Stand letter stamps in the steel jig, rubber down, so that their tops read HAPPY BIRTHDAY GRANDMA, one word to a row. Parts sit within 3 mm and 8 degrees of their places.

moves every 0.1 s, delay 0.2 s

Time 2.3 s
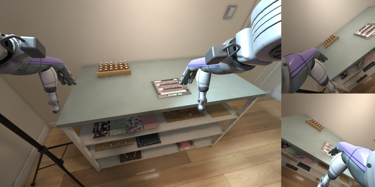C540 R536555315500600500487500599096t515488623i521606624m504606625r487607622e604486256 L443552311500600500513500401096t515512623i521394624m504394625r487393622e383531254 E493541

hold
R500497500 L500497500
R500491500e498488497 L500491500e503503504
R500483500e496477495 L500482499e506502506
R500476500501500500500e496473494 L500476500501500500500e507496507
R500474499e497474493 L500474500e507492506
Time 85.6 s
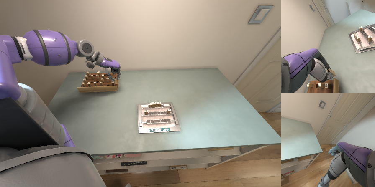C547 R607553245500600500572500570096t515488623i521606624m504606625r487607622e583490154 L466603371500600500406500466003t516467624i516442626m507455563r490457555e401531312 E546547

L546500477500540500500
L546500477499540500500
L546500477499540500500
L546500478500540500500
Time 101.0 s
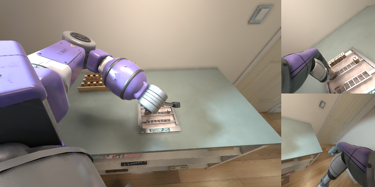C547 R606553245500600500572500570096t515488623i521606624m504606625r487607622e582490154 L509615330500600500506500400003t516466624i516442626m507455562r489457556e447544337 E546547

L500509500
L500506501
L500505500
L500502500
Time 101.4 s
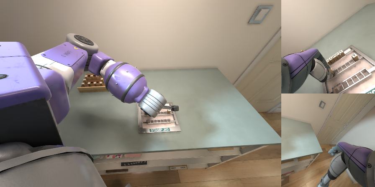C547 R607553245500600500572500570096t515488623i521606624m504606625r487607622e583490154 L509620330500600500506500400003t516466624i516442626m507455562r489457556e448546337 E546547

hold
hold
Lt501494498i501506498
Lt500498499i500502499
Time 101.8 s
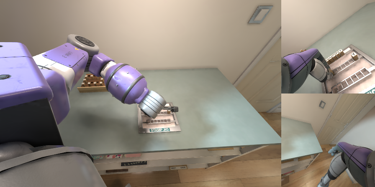C547 R607553245500600500572500570096t515488623i521606624m504606625r487607622e583490154 L509620330500600500506500400003t516466624i516442626m507455562r489457556e448546337 E546547

Lt500501500i500499500
Lt500501500i500499500
Lt500502500i500498500
Lt500502500i499497500
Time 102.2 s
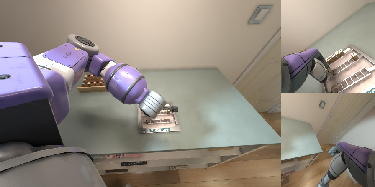C547 R607553245500600500572500570096t515488623i521606624m504606625r487607622e583490154 L509620330500600500506500400005t516468624i516440626m507455562r489457556e448546337 E546547

Lt500503500i499496500
Lt500502500i499496500m500500502r500501502
Lm500503504r501502506
Lm500501506r501503507
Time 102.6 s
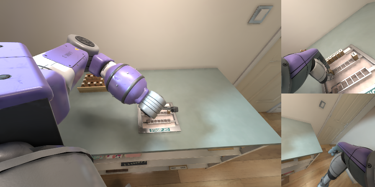C547 R607553245500600500572500570096t515488623i521606624m504606625r487607622e583490154 L509620330500600500506500400009t516470624i515437626m507455562r489457556e448546337 E546547

L500498500t499500500m500501508r501502506
L500488500r500501504
L498478501m500500505r500500503
L491477507497498497500
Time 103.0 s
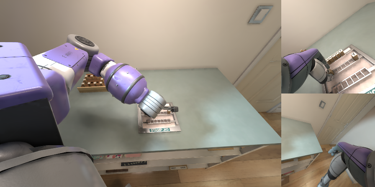C547 R607553245500600500572500570096t515488623i521606624m504606625r487607622e583490154 L509618330500600500506500400010t515471624i515435626m507457571r490460564e447545337 E546547

L483482515494496493500m500500502
L472488523494491492500
L464492530495486493500
L458496535497481496500
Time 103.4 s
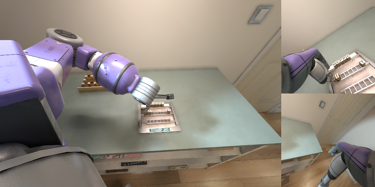C547 R607553245500600500572500570096t515488623i521606624m504606625r487607622e583490154 L502610336508599494513493401010t515471624i515435626m507457574r490460566e432539334 E546547

L454499538499478499500
L453500539500476500500
L454500538500475501500
L454500538500474501500
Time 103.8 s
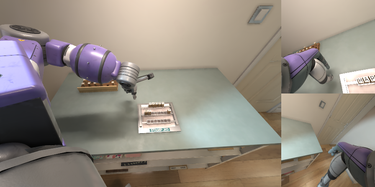C547 R607553245500600500572500570096t515488623i521606624m504606625r487607622e583490154 L483609352514599495543489410010t515471624i515435626m507457574r490460566e416535325 E546547

L454500539500474501500
L453500539500475502500
L452500540500475502500
L453500539500475501500
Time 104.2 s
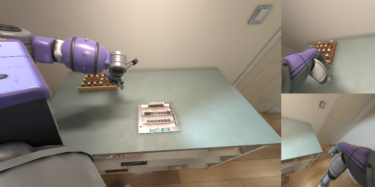C547 R607553245500600500572500570096t515488623i521606624m504606625r487607622e583490154 L463609369514599500574490433010t515471624i515435626m507457574r490460566e411533322 E546547

L453500539500475501500
L453503539500475502500
L454506539500475502500
L458509536499476503500e524507517
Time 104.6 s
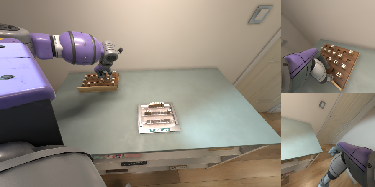C547 R607553245500600500572500570096t515488623i521606624m504606625r487607622e583490154 L444609384512599503592490462010t515471624i515435626m507457574r490460566e411533322 E546547

L462511533498477505500e535509522
L473509527497481506500
L483507517496487507500
L491504509497493505500
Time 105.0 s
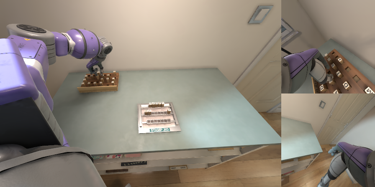C547 R606553245500600500572500570096t515488623i521606624m504606625r487607622e582490154 L425614400505600502600495499010t515471624i515435626m507457574r490460566e426537331 E546547

L496502504499497503500
hold
hold
hold
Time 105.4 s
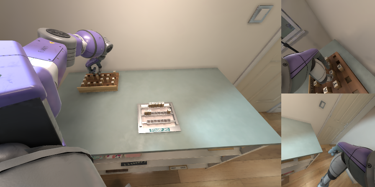C547 R606553245500600500572500570096t515488623i521606624m504606625r487607622e582490154 L422615402500600500600500506010t515471624i515435626m507457574r490460566e433540334 E546547

hold
hold
L500500500500499500500
hold
hold
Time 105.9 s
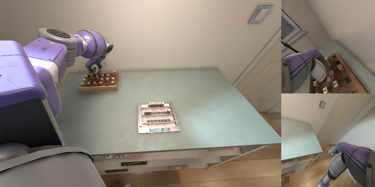C547 R606553245500600500572500570096t515488623i521606624m504606625r487607622e582490154 L423615402500600500600500507010t515471624i515435626m507457574r490460566e434540334 E546547

hold
L499506500
L498512500
L498512500
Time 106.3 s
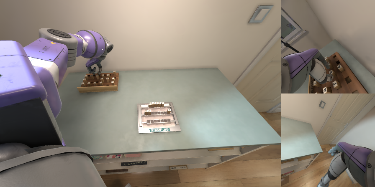C547 R606553245500600500572500570096t515488623i521606624m504606625r487607622e582490154 L422616402500600500600500507010t515471624i515435626m507457574r490460566e434541334 E546547

L500509500t500498501i500503500
L500505500t500496500i501506500
Lt500496500
Lt500497500
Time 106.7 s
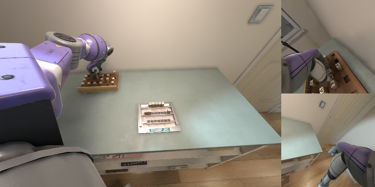C547 R606553245500600500572500570096t515488623i521606624m504606625r487607622e582490154 L422620402500600500600500507007t515469625i515437626m507457574r490460566e436543334 E546547

Lt501495499i501505499r500500499
Lt501491498i501509497m500500497r500500497
L500499500i501508497
L500493500t500491497i501508497m500500497r500500497
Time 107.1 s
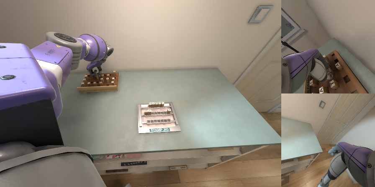C547 R606553245500600500572500570096t515488623i521606624m504606625r487607622e582490154 L422620402500600500600500507002t515466624i516441626m507457573r490460565e436543334 E546547

L500484500m500500497r500500497
L500475500m500500497
L501470499t501492498m500500497r500500497
L508473494500504500500
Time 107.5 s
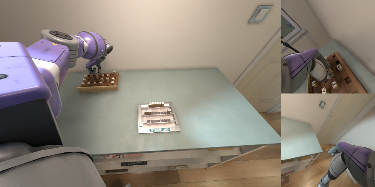C547 R606553245500600500572500570096t515488623i521606624m504606625r487607622e582490154 L422613402500600500600500507002t515466624i516441625m507456569r490460561e433540334 E546547

L517482487500509500500m500500497r500499497
L528489478500514500500
L537493471499518500500
L545496465499522500500m500500497r500499498
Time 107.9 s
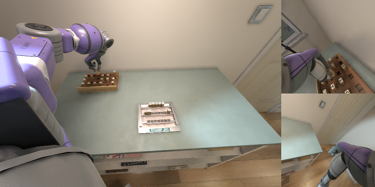C547 R606553245500600500572500570096t515488623i521606624m504606625r487607622e582490154 L427605398500600500600500498002t515466624i516441625m507456567r490459558e426536331 E546547

L549499462500524499500
L549500462500525499500
L550500461500526499500m500499499r499498499
L549501461499526498500
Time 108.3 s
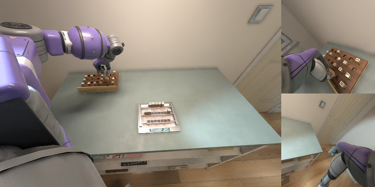C547 R606553245500600500572500570096t515488623i521606624m504606625r487607622e582490154 L449603381500600501592500460002t515466624i516441625m507456563r490458556e416533326 E546547

L550501460499526498500e504498504
L551501460500526498500
L551501461500526498500
L550502460499526499500
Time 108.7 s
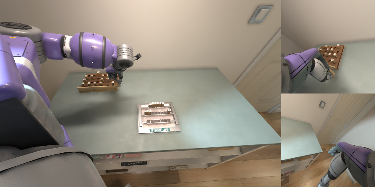C547 R607553245500600500572500570096t515488623i521606624m504606625r487607622e583490154 L471603364503600502570499429002t515466624i516441625m507455563r489456555e418533327 E546547

L550500461499526499500
L549502462499526498500e528503513
L549504462499526498500e533502514
L545506465499523499500
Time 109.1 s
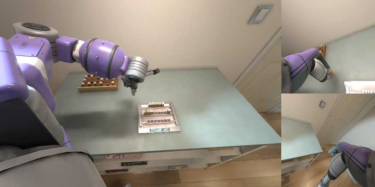C547 R607553245500600500572500570096t515488623i521606624m504606625r487607622e583490154 L493604347504600500537498407002t515466624i516441625m507455563r489456555e428535332 E546547

L540507469500519500500
L530506477501513502500
L521505484501508504500
L512503491501503503500
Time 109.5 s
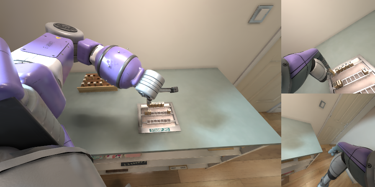C547 R606553245500600500572500570096t515488623i521606624m504606625r487607622e582489154 L510606334503600499509499400002t515466624i516441625m507455563r489456555e444538337 E546547

L506501495501501501500
hold
hold
hold
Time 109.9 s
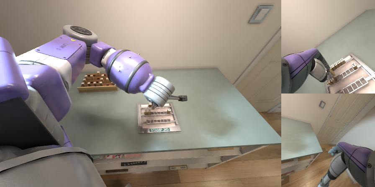C547 R606553245500600500572500570096t515488623i521606624m504606625r487607622e582490154 L513607331500600500506500400002t515466624i516441625m507455563r489456555e450539338 E546547

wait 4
L500503499500499500500
L500506497500498500500
L500510497e507502500
L501514498
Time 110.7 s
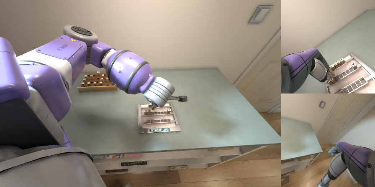C547 R606553245500600500572500570096t515488623i521606624m504606625r487607622e582490154 L513608331500600500507500400002t515466624i516441625m507455563r489456555e450540338 E546547

L500516499
L499515499
L500512500
L500510500
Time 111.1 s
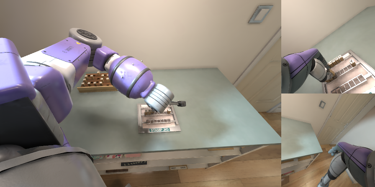C547 R606553245500600500572500570096t515488623i521606624m504606625r487607622e582490154 L513615330500600500508500400002t515466624i516441625m507455563r489456555e452543338 E546547

L500510500
L500509500
L500507500
L500504500t502491497i501507498
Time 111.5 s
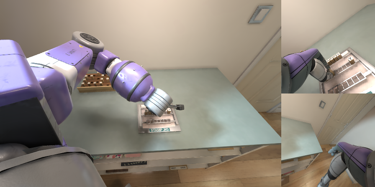C547 R607553245500600500572500570096t515488623i521606624m504606625r487607622e582490154 L513618330500600500508500400002t515466624i516441625m507455563r489456555e453544338 E546547

L500502500
hold
hold
Lt501496499i501504499
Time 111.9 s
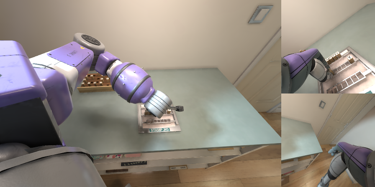C547 R607553245500600500572500570096t515488623i521606624m504606625r487607622e583490154 L513620330500600500508500400002t515466624i516441625m507455563r489456555e453545338 E546547

Lt500500501i500501500
Lt500501500i500499500
Lt500501500i500498500
Lt500502499i499497499
Lt500503500i499497500
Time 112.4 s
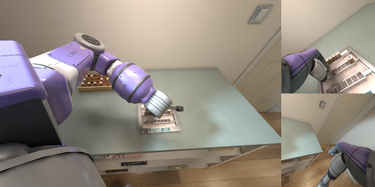C547 R607553245500600500572500570096t515488623i521606624m504606625r487607622e582490154 L513620330500600500508500400004t515467625i516440626m507455563r489456555e453545338 E546547

hold
Li500498500m500501505r500502504
L500493500i500499500m500501504r500501505
L500482500i500499500m499501508r501503507
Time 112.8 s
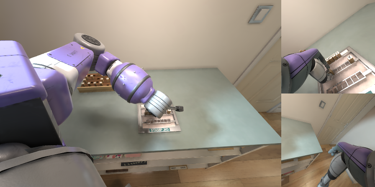C547 R607553245500600500572500570096t515488623i521606624m504606625r487607622e582490154 L513620330500600500508500400009t515470624i515437625m507455563r489456555e453545338 E546547

L496477504499501499500r501502507
L488479511497503496500e467481498
L479485520496503496500m500500502r500500503
L470491526498502498500m500500502
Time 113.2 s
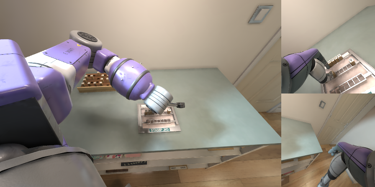C547 R606553245500600500572500570096t515488623i521606624m504606625r487607622e582490154 L512613331502600499507499400009t515470624i515436625m506457571r490460564e446540337 E546547

L464494532501500500500m500500502r500500501
L460497536503498503500m500500502
L456499539503497504500
L456500539502498503500
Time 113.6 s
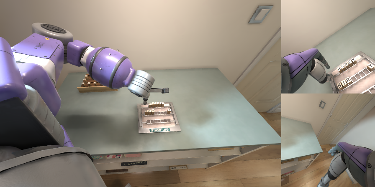C547 R607553245500600500572500570096t515488623i521606624m504606625r487607622e583490154 L499609343504600498505497400009t515470624i515435625m506457573r490460566e425536331 E546547

L456500540m500499501
L455500540
L456500538
L455500540
